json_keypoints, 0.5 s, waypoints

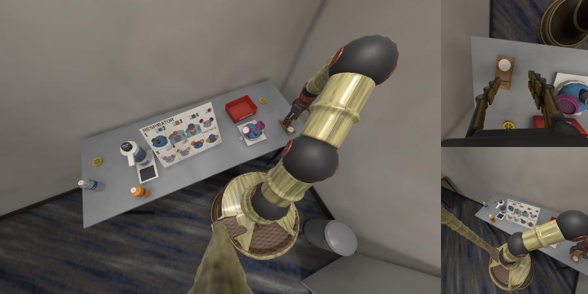R 454 -408 133, 0 -7 -100, -31 95 -7, 68. Base. Camera 35 172 935, 40 -10 -91, -25 -97 0
{"arm": {"points": [453.2, -399.7, 252.9, 467.3, -449.9, 136.2, 440.1, -366.1, 130.3]}, "base": [0.0, 0.0, 0.000]}

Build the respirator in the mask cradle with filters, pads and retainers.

{"arm": {"points": [451.1, -459.5, 196.7, 457.0, -503.3, 76.7, 444.6, -415.9, 76.7]}}
